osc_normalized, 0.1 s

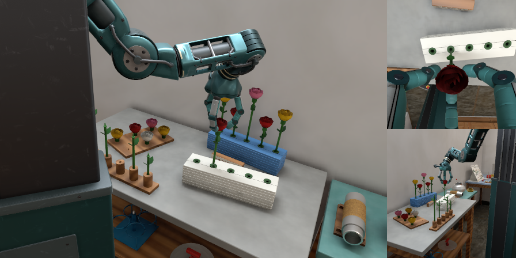R 109 -459 221, 0 -1 -100, -98 -18 0, 37, tips 0 -27 152, 24 14 152, -22 12 151. Base. Camera -537 -71 583, 80 -38 -46, -39 -92 8

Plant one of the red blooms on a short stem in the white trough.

[-0.001, 0.003, -0.020, 0.000, 0.000, 0.000, 0.71, 0.000, 0.000, 0.000, 0.000, 0.000, 0.000, 0.000, 0.000, 0.000, 0.000, 0.000, 0.000]
